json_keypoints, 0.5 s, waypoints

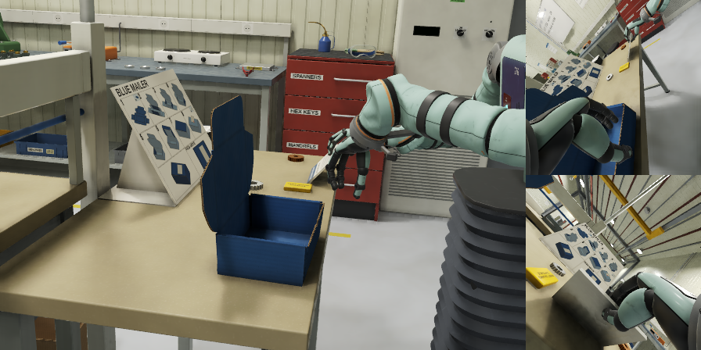R 477 -240 872, 69 -3 -73, 73 -3 69, 2, tips 13 32 102, 18 46 104, 3 47 104. L 431 270 941, 1 0 -100, -64 77 0, 40, tips 12 -13 105, 18 -66 105, 3 -66 105. Base. Camera 434 1263 1255, 15 -95 -29, -98 -17 4
{"right": {"points": [394.7, -236.3, 959.1, 469.2, -239.5, 864.5, 485.0, -240.1, 879.5], "thumb": [13.1, 32.1, 102.1], "index": [17.6, 46.0, 104.1], "middle": [3.0, 47.1, 104.1]}, "left": {"points": [429.8, 269.8, 1061.2, 411.5, 293.0, 941.1, 449.7, 246.7, 941.3], "thumb": [12.4, -13.2, 104.8], "index": [18.0, -65.8, 105.2], "middle": [3.1, -65.6, 105.3]}, "base": [0.0, 0.0, 0.000]}

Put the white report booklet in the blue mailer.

{"right": {"points": [448.4, -238.2, 1046.5, 518.8, -241.1, 948.8, 533.9, -241.6, 961.8], "thumb": [13.9, 44.9, 97.7], "index": [16.5, 34.4, 99.7], "middle": [3.9, 41.7, 101.9]}, "left": {"points": [429.6, 270.0, 1061.3, 411.3, 293.2, 941.1, 449.7, 246.8, 941.4], "thumb": [12.5, -12.7, 104.9], "index": [18.0, -65.2, 105.9], "middle": [3.2, -65.7, 105.3]}, "base": [0.0, -0.1, 0.000]}
